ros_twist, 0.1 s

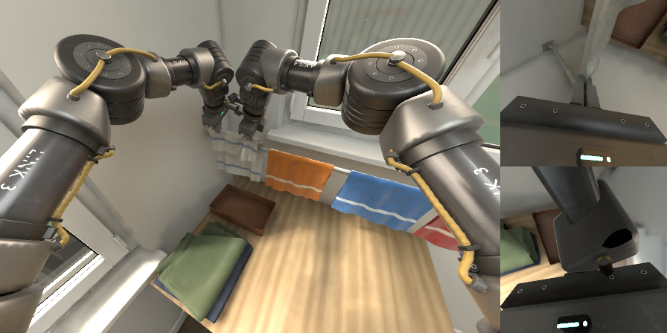R 694 34 433, 45 12 -89, 84 -39 37, 2. L 754 166 433, 45 12 -89, -84 38 -37, 2. Base. Head 3 39. Camera 136 4 743, 78 4 -63, 5 -100 0

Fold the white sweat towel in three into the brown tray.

right_twist: {linear: {x: -0.052, y: 0.024, z: 0.077}, angular: {x: 0.00, y: 0.00, z: 0.00}}
right_gripper: {position: 0.000}
left_twist: {linear: {x: -0.043, y: 0.023, z: 0.082}, angular: {x: 0.00, y: 0.00, z: 0.00}}
left_gripper: {position: 0.005}
cmd_vel: {linear: {x: 0.000, y: 0.000}, angular: {z: 0.00}}
head: {pan: 0.00, tilt: 0.00}
